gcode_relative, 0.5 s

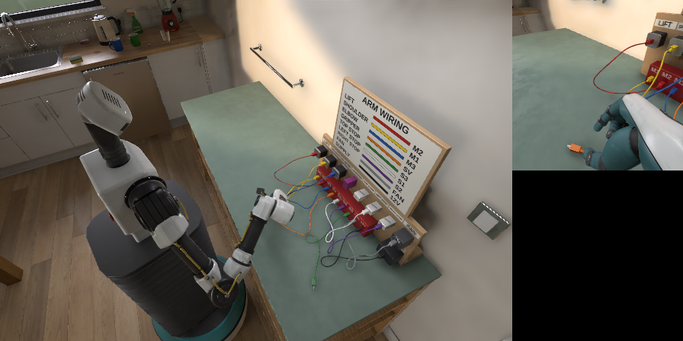R 415 -180 105, -20 55 -81, 94 34 0, 15, tips 15 26 124, 15 68 125, 6 43 74, -10 40 66, -21 39 59. Base. Camera -15 -741 1039, 40 57 -72, 78 -62 -6

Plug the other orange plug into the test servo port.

G91 G1 X-4.9 Y32.4 Z-54.4 A0.1 B0.1 C0.5 S15.1
